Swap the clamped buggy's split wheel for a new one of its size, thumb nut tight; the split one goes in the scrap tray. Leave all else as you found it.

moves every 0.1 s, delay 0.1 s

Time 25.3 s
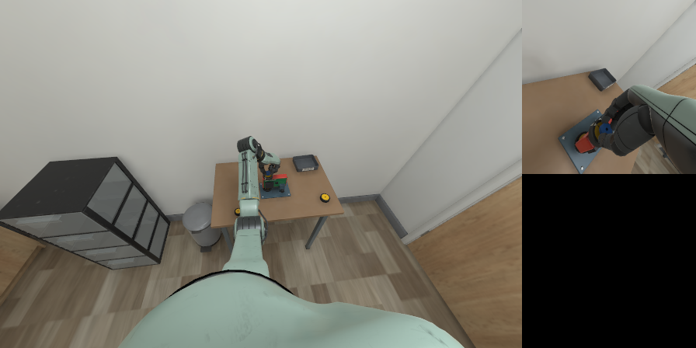C548 R506678413498600499584502554018t521537648i531575650m507573650r486551568e490645312 E474548

R500499499500463500500
R500499499500463501500
R500499499500464501500
R500499499500464501500t499513496
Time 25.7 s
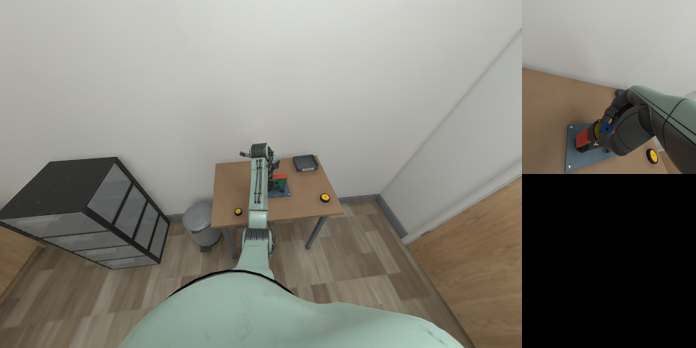C548 R507678413500600497540503591017t521538648i531575650m507573650r486551568e496651306 E474548

R500499499500463501500
R500499499500464502500
R500499499500464502500
R500499499500463501500
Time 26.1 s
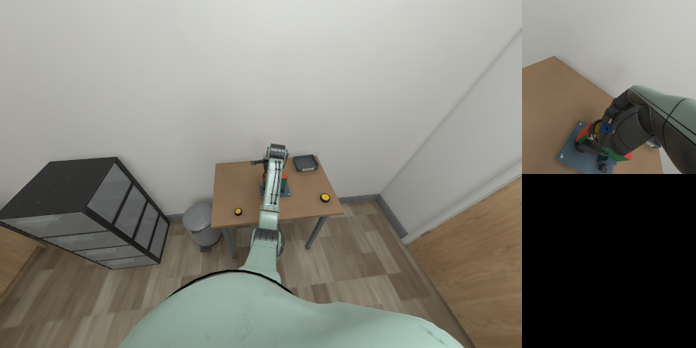C548 R507678413501600498486503599017t521538648i531575650m507573650r486551568e503650306 E474548

R500499499499463501500
R500499499499462501500
R500499499499464501500t498512496
R500498499499466501500
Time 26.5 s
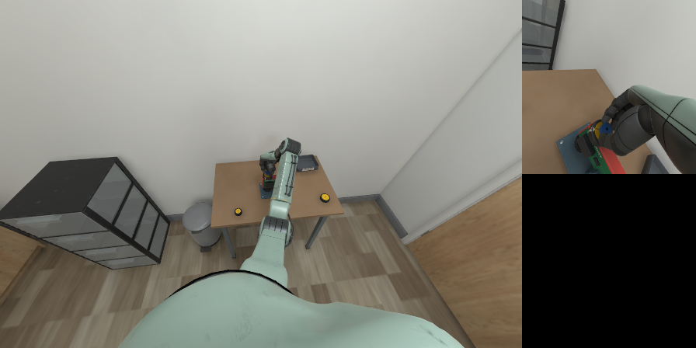C548 R507678413503600499435503576017t520538648i531575650m507573650r486551568e510642314 E474548

R500498499499467501500
R500498499499474501500
R500498499499481501500
R501498499499484500500
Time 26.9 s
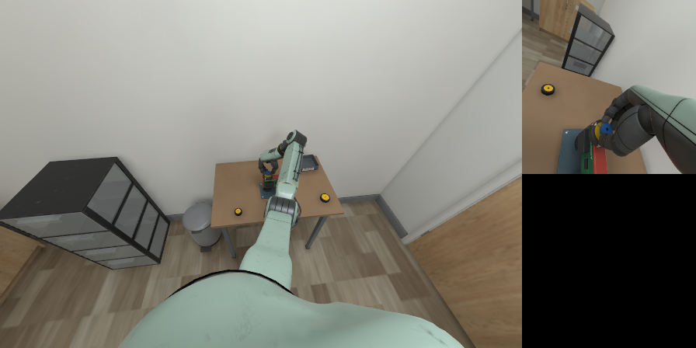C548 R507678414503600500407502538017t519538648i531575650m507573650r486551568e515629324 E474548

R501498499499485500500
R500498499499486500500
R500498499500486500500
R500498499500487500500t500509498i499495499m500495498
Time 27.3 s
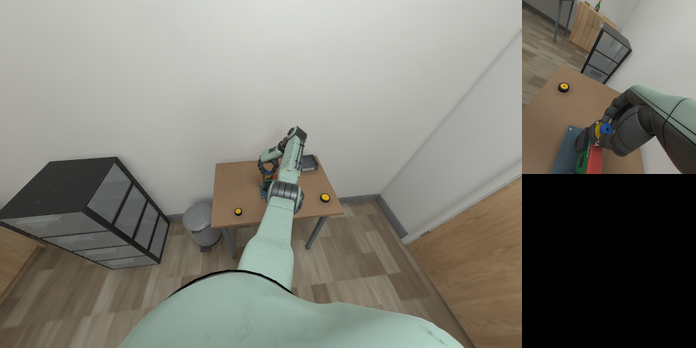C548 R507678414502600500401502515017t519538648i531575650m507573650r486551568e516617331 E474548

Rt500503500i500499500m500499500
Rt500499500i500501500m500501500
hold
R501499499500503500500i500501500m500501500
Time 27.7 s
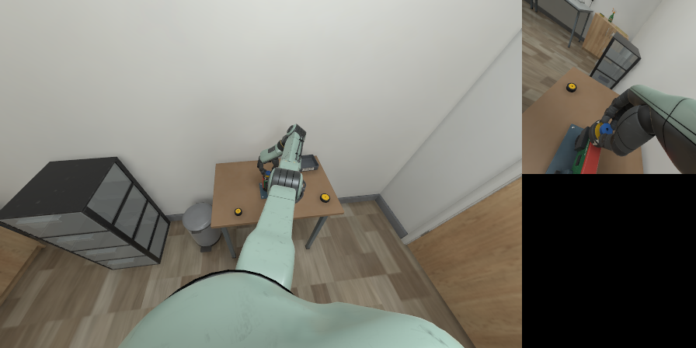C548 R507678414502600500400502503020t519537649i531576650m507574650r486551568e516609335 E474548

R500499499500509500500t500499500i500501500
R500500499500513500500t500497500i500503500m500503500
R500500499500515500500t500495500i500506500m500507499r500498504
R500500499500516500500i500504500m501507499r500499506
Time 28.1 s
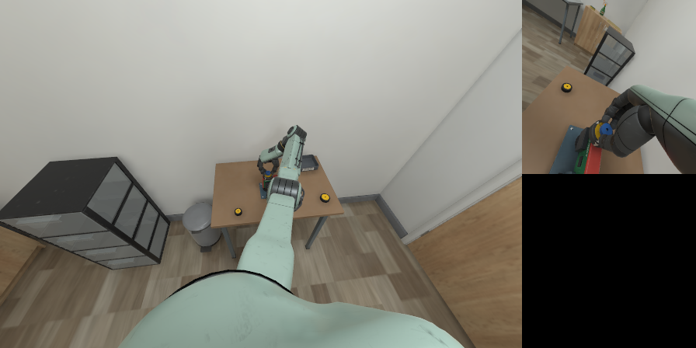C548 R507677414502600500401503515023t519535648i531578650m507577651r486551568e516618331 E474548

R500501500500516500500m501504499r500499506
R500501500500517500500m501500500r500499507
R500500500500523500500i499500500r500499506
R500501500500529500500r500499505
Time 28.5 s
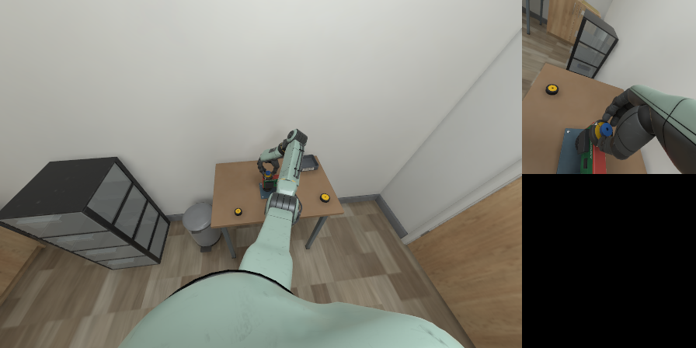C548 R507677413502600499408503539032t519531648i531582650m508583649r486550575e515629324 E474548

R499501499500532500500
R499500499500534499500
R499500500500536499500
R499501500500536500500
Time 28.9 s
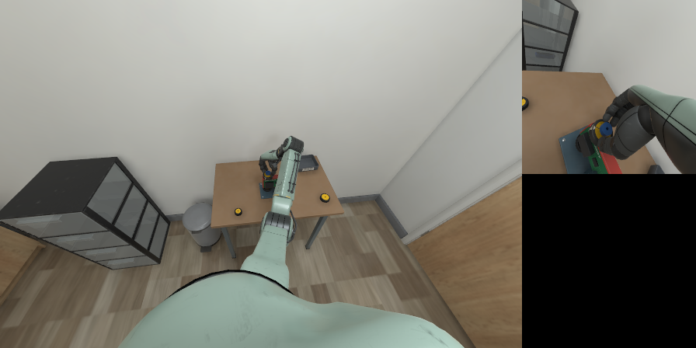C547 R507677413502600498437503578032t519531648i530582650m508582650r486549580e510642314 E474548

R499501500500536500500
R499500500500536499500
R499500500500536499500
R499501500500536499500
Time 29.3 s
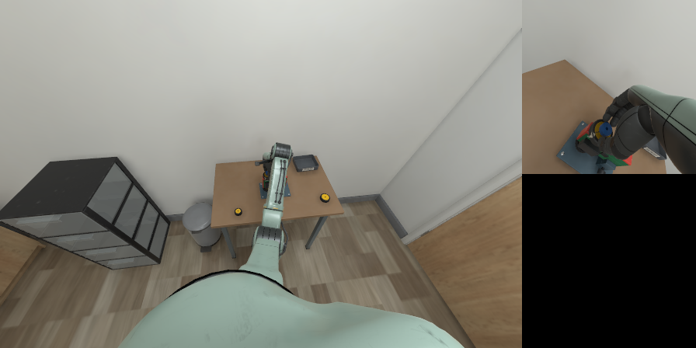C547 R507677413500600497488503599032t519531648i530582650m508582650r486549580e503650306 E474548

R499501501500536499500
R499500501499536499500
R499500500499536499500
R499500500499537499500
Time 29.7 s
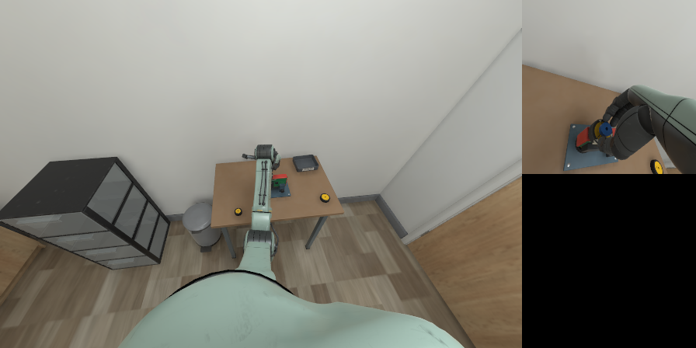C547 R507677413498600498536503593032t519531648i530582650m508582650r486549580e496651306 E474548

R499501500499538499500
R499500501499539499500
R499500501499539499500
R499499501498539499500
